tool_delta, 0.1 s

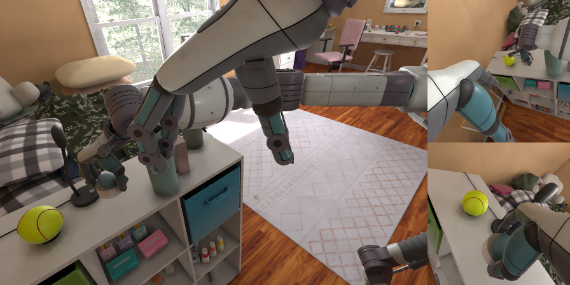R -312 419 445, 0 100 1, -96 0 27, 60, tips 21 18 153, 30 100 154, 5 98 154. L -1 156 211, 4 100 6, 99 -3 -12, 119, tips 21 14 152, 30 -130 154, 6 -130 154. Camera 540, -3 56 83, 100 6 0

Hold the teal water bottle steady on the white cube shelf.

R494493451501501473485t503533493i499476496m500489498 L522466525494516506500
